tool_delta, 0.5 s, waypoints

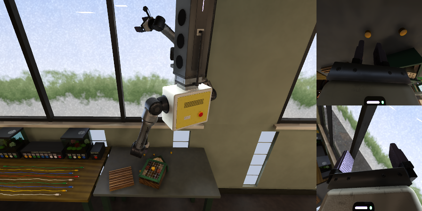R -130 -23 1303, -78 1 62, 50 -59 63, 94. L -144 1122 1222, 0 100 0, 97 0 -24, 28. Base. Camera 1189, 0 44 90, 100 0 0

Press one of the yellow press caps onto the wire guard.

R500500500 L509494523500501503500 B500500500
